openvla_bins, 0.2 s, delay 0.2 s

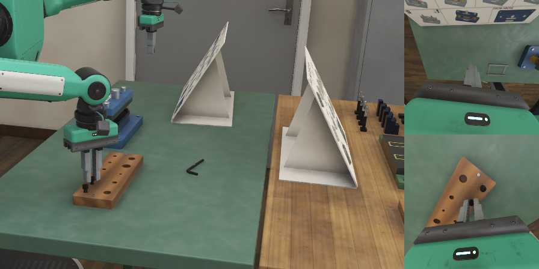R -249 92 1304, -5 94 34, -80 16 -57, 12. L -174 -289 1971, -5 94 33, -27 31 -91, 0. Base. Camera 582, 5 -94 -34

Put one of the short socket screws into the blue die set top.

128 124 127 128 128 128 0 128 128 128 128 128 128 0 128 128 128
